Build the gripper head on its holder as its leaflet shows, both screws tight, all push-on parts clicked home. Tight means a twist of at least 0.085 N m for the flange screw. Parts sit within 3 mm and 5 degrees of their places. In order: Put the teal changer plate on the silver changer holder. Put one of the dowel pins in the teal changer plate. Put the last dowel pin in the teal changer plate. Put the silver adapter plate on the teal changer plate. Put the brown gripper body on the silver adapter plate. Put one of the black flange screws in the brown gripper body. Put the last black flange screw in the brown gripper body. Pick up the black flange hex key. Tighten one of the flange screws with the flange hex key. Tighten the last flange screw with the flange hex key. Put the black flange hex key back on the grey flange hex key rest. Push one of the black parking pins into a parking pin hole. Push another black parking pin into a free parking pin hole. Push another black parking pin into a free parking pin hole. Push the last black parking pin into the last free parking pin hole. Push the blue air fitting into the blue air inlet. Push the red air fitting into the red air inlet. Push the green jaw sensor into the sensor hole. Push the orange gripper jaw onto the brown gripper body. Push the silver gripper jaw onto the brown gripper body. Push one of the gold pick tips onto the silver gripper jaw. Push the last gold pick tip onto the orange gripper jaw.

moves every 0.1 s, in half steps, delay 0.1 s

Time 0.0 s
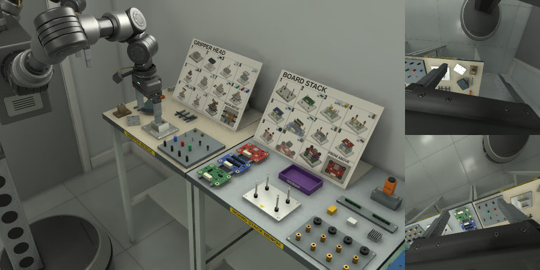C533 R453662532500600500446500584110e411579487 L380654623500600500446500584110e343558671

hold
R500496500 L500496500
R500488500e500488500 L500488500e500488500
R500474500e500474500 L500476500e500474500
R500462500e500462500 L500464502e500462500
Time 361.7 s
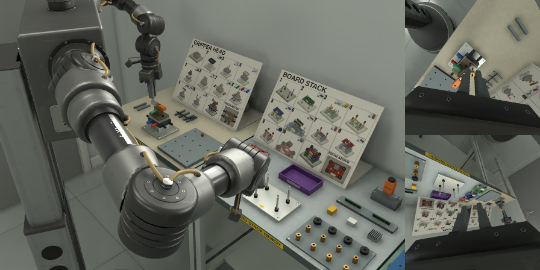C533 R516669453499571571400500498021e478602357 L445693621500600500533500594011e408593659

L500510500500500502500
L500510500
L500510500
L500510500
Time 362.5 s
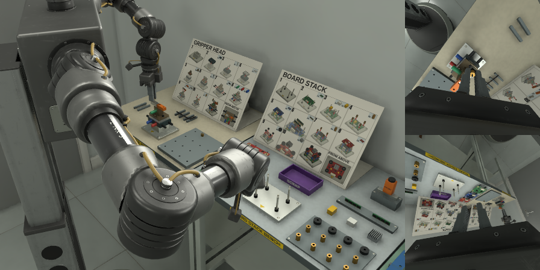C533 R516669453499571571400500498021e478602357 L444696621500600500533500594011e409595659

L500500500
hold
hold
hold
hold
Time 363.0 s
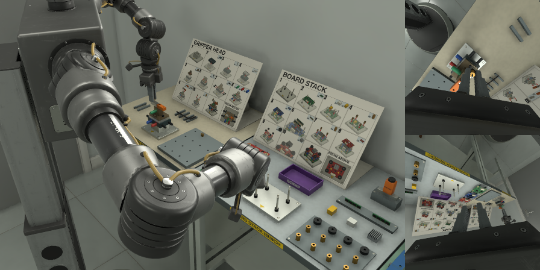C533 R516669453499571571400500498021e478602357 L444696621500600500533500594011e409595659

hold
L500500500500500500514
L500500500500500500511
hold
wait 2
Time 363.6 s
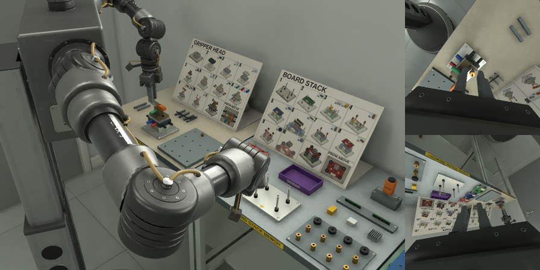C533 R516669453499571571400500498021e478602357 L444696621500600500533500594022e409595659

hold
L500482500
L504466498
L519458490
L538462481
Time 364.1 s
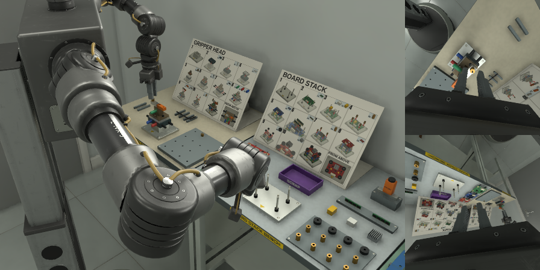C533 R516669453499571571400500498021e478602357 L445692621500600500533500594022e408594659

L567476466
L590492456
L600500449
L602500449500500500505e615492458
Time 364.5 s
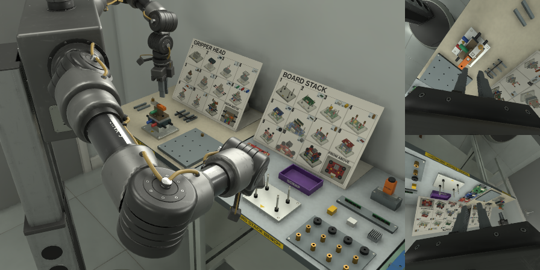C533 R516669453499571571400500498021e478602357 L460688614500600500533500594022e423591656

L600504449
L596510449500498498500
L584528454500498498497
L577548461
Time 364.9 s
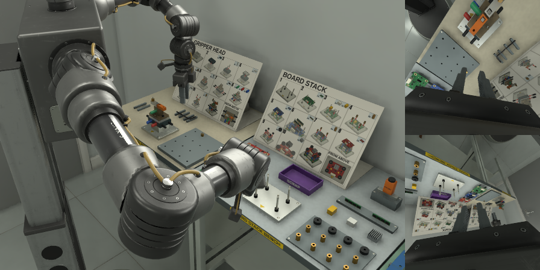C533 R516669453499571571400500498021e478602357 L480689603500600500532500595027e445591647

L564572470
L552588475e546556456
L537590483e535556461
L523580490500500498500e521550470
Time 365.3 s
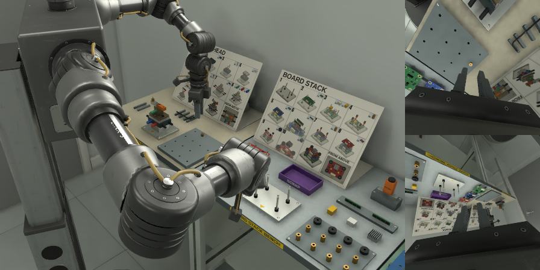C533 R516669453499571571400500498021e478602357 L493705597499600500532500595024e459601637

L510554495
L500532500
L498514502
L498506502
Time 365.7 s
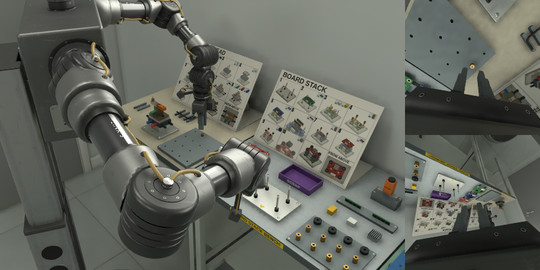C533 R516669453499571571400500498021e478602357 L495715596500600500532500595024e462608632

hold
hold
L500500500
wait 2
L500508500
L500516500
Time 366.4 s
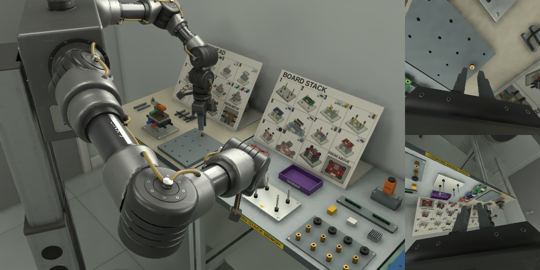C533 R516669453499571571400500498021e478602357 L495715596500600500532500595024e462609632

L498524498
L498528498
L498530500
L500528500
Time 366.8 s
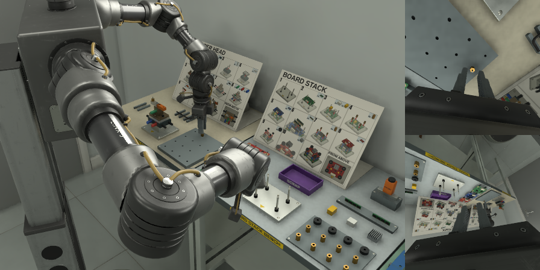C533 R516669453499571571400500498021e478602357 L495720596500600500532500595024e462612631

L500520500
L500510500
L500504500
hold
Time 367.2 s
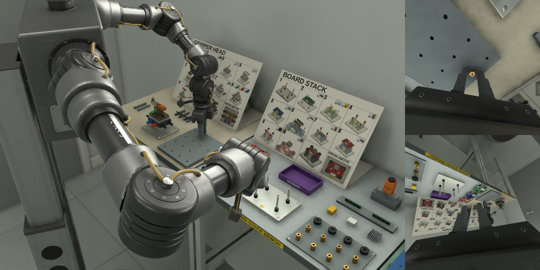C533 R516669453499571571400500498021e478602357 L495724596500600500532500595024e462615630

hold
L500500500500500500476
hold
hold
hold
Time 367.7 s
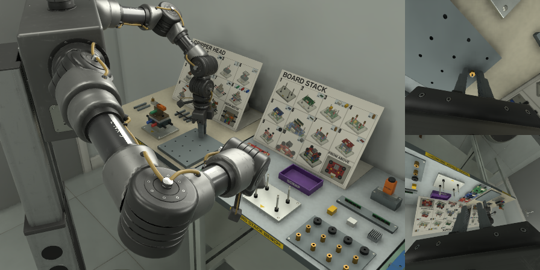C533 R516669453499571571400500498021e478602357 L495724596500600500532500595015e462615630

hold
hold
L500492500
L500484500
L500470500
